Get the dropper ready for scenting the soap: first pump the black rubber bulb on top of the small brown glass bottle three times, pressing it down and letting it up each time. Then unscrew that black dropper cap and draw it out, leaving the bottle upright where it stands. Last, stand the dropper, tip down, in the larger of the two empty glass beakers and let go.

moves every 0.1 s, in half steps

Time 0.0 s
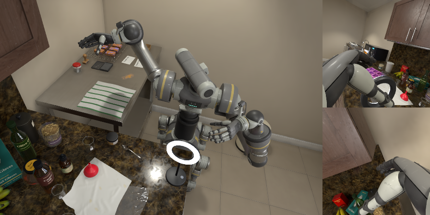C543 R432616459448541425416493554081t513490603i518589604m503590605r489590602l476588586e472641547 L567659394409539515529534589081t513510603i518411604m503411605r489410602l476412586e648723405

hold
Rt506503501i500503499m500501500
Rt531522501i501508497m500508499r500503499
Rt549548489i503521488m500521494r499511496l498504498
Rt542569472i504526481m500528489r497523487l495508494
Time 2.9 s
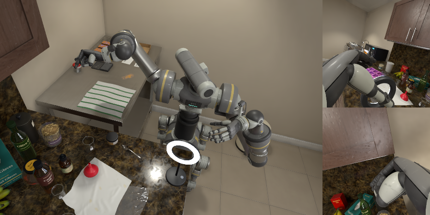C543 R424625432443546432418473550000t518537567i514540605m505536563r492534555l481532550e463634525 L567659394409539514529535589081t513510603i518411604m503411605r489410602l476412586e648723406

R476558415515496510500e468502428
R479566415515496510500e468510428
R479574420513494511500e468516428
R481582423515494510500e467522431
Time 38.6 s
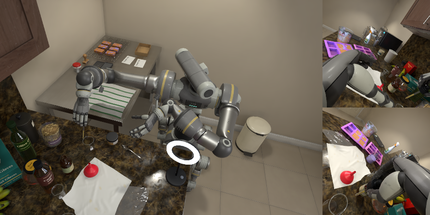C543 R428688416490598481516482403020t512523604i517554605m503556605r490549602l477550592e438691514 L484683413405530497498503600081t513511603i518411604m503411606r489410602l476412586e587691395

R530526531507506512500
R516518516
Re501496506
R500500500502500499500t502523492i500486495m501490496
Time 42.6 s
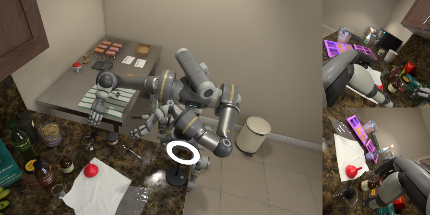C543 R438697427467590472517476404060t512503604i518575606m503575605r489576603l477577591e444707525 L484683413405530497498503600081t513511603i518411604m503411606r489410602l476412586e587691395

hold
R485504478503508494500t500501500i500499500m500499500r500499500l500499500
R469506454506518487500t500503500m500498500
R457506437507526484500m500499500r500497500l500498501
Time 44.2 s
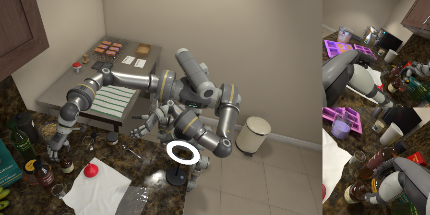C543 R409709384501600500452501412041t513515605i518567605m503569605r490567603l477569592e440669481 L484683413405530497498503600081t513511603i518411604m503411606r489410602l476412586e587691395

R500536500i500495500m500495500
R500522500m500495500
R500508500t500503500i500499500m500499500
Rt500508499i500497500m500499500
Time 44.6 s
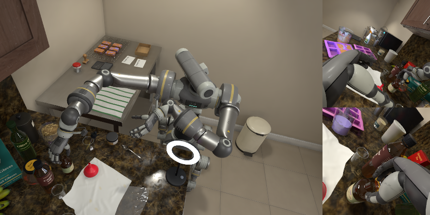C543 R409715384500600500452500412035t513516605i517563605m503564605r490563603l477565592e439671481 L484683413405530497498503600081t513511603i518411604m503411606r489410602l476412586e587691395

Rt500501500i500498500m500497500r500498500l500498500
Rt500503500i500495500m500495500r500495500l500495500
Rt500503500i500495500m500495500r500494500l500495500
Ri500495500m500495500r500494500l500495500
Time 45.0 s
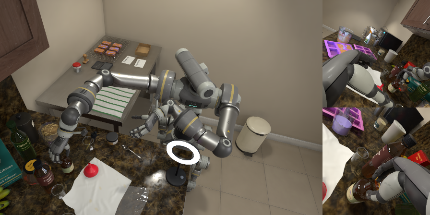C543 R409714384500600500452500412026t513521604i517558605m503560605r490559603l476561592e439671481 L484683413405530497498503600081t513511603i518411604m503411606r489410602l476412586e587691395

Rt500503500i500495500m500495500r500494500l500495500
Rt500503500i500495500m500495500r500494500l500495500
Rt500499500i500495500m500495500r500494499l501495500
Ri500501500m500495500r500494499l501495500
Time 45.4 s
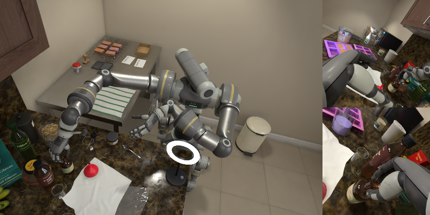C543 R409714384500600500452500412019t513522605i518554606m503553605r490551602l477555592e439671481 L484683413405530497498503600081t513511603i518411604m503411606r489410602l476412586e587691395

Ri500501500m500495500r500494500l500495500
Rm500497500l500495500
Rt500506499i500495499m500500499r500499500
Rt500510498i500493499m500500499
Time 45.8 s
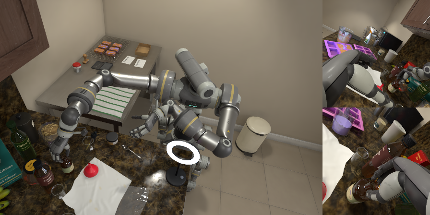C543 R409714384500600500452500412019t513521604i518554606m503551606r490546602l477549592e439671481 L484683413405530497498503600081t513511603i518411604m503411606r489410602l476412586e587691395

Rt500507499i500495499
Rt500507499i500495499m500498499
Rt500508498i500494498m500497499
Rt500509498
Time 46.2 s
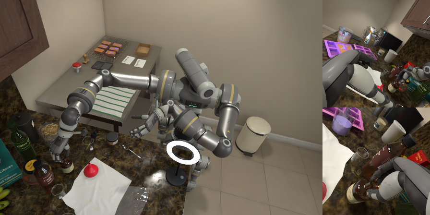C543 R409714384500600500452500412017t513523604i518553606m503552605r489547602l477549592e439671481 L484683413405530497498503600081t513511603i518411604m503411606r489410602l476412586e587691395

Rt501510498i499493498m500496499r500499500l500499500
R500500500500502500500r500498500l500498500
R500500500500516500500
R500500500500532500500
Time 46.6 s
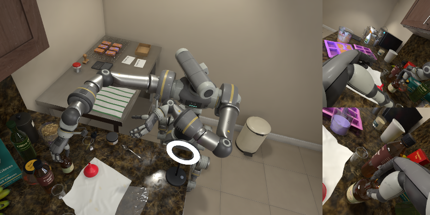C543 R409714384500600500448500415017t513523605i517553606m503551605r489545602l477547592e440670481 L484683413405530497498503600081t513511603i518411604m503411606r489410602l476412586e587691395

R500500500500546500500
R499502498500554500500
R499500498500558500500
R500500500500556500500
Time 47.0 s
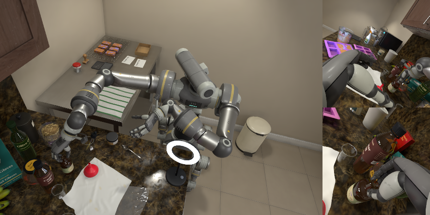C543 R409714384500600500419500441017t512523605i517552606m503551605r489545602l477547592e441667477 L484683413405530497498503600081t513511603i518411604m503411606r489410602l476412586e587691395

R500500500500550500500t502511497i500493498
R499500498500540500500t501508498i500495499m500497499
R499500498500522500500t500503500i500498500m500499500e505500481
Rt500499500i499500500m500501500
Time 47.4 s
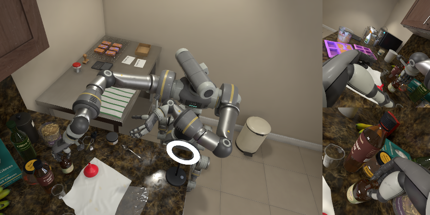C543 R409714384500600500406500466017t512523605i518553606m503551606r489545602l477547592e444665471 L484683413405530497498503600081t513511603i518411604m503411606r489410602l476412586e587691395

R498502501500502500500i500501500r500501500l500501500
Rt500499500m500501500r500502500l500502500
Ri500501500m500501500
R500500500t500497500i500503500m500503500r500504500l500504500
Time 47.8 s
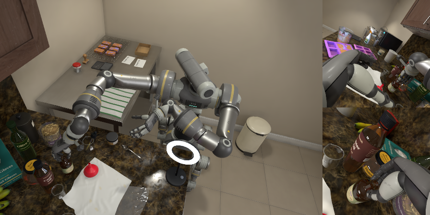C543 R409715384500600500406500467020t512521605i518554606m503553606r489546602l477548592e444665471 L484683413405530497498503600081t513511603i518411604m503411606r489410602l476412586e587691395

Rt501494499i500507499m500508499r500509500l500508500
Rt501492499i500509499m500511499r500511500l500513500
Rt501493500i500509500m500510500r500513500l500513501
Rt500497500r500511500l500512500
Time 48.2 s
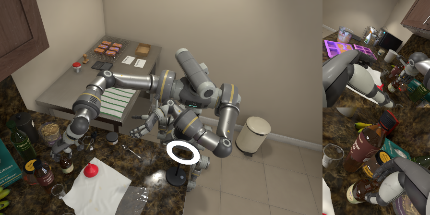C543 R409714384500600500406500467035t513514604i518562605m503562605r489556602l477558592e444665471 L484683413405530497498503600081t513511603i518411604m503411606r489410602l476412586e587691395

Rr500508500
Rm501501500
hold
R500496500m500501500r500502500l500501500
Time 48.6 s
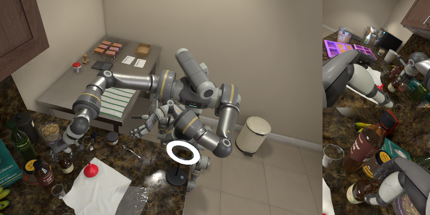C543 R409714384500600500406500467041t513513604i518566606m503566605r489566602l477568592e444665471 L484683413405530497498503600081t513511603i518411604m503411606r489410602l476412586e587691395

R500480500t500496500i500504499m500504500r500505500l500504500
R503460501t500495500i500505499m500505500r500505500l500505500
R508442507t500496500i500504500
R512434514
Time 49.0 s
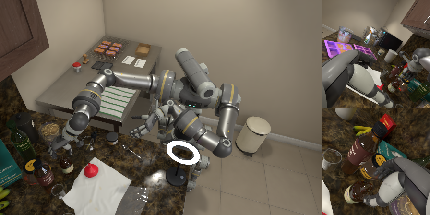C543 R409708384500600500406500467048t513509604i518570605m503570605r489570602l476572592e444662472 L484683413405530497498503600081t513511603i518411604m503411606r489410602l476412586e587691395

R520438523
R528450528
R527462526
R518472520
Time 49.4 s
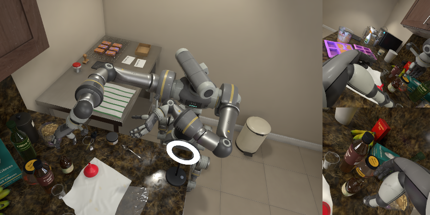C543 R414696389500600499406500467050t512508604i518571606m503571605r489571602l477573592e444659478 L484683413405530497498503600081t513511603i518411604m503411606r489410602l476412586e587691395

R509486511
hold
R500500500
hold
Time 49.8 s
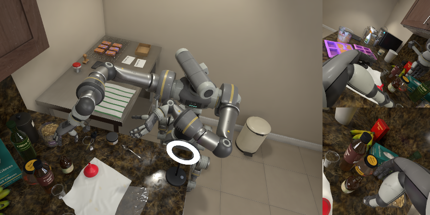C543 R416693392500600500406500467050t512508604i518571606m503571605r489571602l477573592e444658479 L484683413405530497498503600081t513511603i518411604m503411606r489410602l476412586e587691395

hold
hold
hold
hold
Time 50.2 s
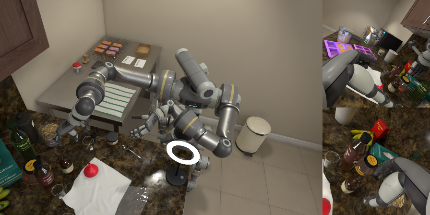C543 R416693391500600500406500467050t512508604i518571606m503571605r489571602l477573592e444658479 L484683413405530497498503600081t513511603i518411604m503411606r489410602l476412586e587691395

hold
hold
hold
hold
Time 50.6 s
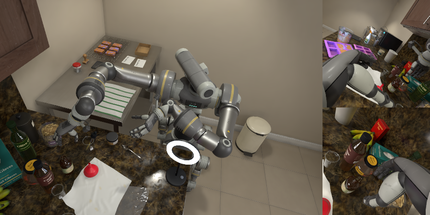C543 R416693391500600500406500467050t512508604i518571606m503571605r489571602l477573592e444658479 L484683413405530497498503600081t513511603i518411604m503411606r489410602l476412586e587691395

hold
hold
hold
hold
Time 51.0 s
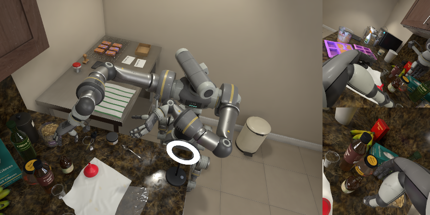C543 R416693391500600500406500467050t512508604i518571606m503571605r489571602l477573592e444658479 L484683413405530497498503600081t513511603i518411604m503411606r489410602l476412586e587691395

done
